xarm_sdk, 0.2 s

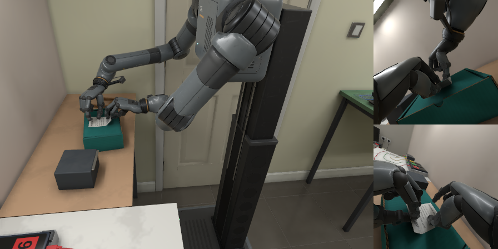R 528 -152 94, 2 42 -91, 61 72 34, 21, tips 18 21 123, 26 75 125, 6 44 75, -13 40 67. L 462 -155 93, 73 -2 -69, -68 -16 -72, 0, tips 16 -38 123, 24 -51 125, 6 -53 124, -14 -43 56. Base. Camera 328 766 626, -18 -83 -53, -98 17 6
right.set_servo_cartesian([527.7, -152.1, 93.8, 159.3, -13.7, 144.8])
right.set_gripper_position(190)
right.move_thumb(17.7, 21.5, 122.9)
right.move_index(26.1, 75.0, 125.1)
right.move_middle(5.6, 43.8, 74.7)
right.move_ring(-13.1, 40.0, 67.1)
left.set_servo_cartesian([461.7, -155.4, 93.5, -133.8, -7.5, -84.5])
left.set_gripper_position(0)
left.move_thumb(16.5, -38.0, 123.1)
left.move_index(23.8, -51.2, 124.6)
left.move_middle(5.6, -53.3, 123.7)
left.move_ring(-13.6, -42.9, 56.2)
base.move(0.0, 0.0, 0.0)

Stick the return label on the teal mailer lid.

right.set_servo_cartesian([526.5, -150.9, 86.2, 159.1, -14.1, 144.9])
right.set_gripper_position(292)
right.move_thumb(15.7, 9.5, 123.9)
right.move_index(26.0, 75.1, 125.1)
right.move_middle(5.6, 43.8, 74.9)
right.move_ring(-13.1, 40.0, 67.2)
left.set_servo_cartesian([461.9, -155.4, 96.0, -141.8, -9.7, -85.8])
left.set_gripper_position(6)
left.move_thumb(16.5, -36.0, 123.1)
left.move_index(23.8, -53.2, 124.6)
left.move_middle(5.6, -55.3, 123.7)
left.move_ring(-13.5, -42.9, 56.1)
base.move(-0.1, 0.0, 0.0)
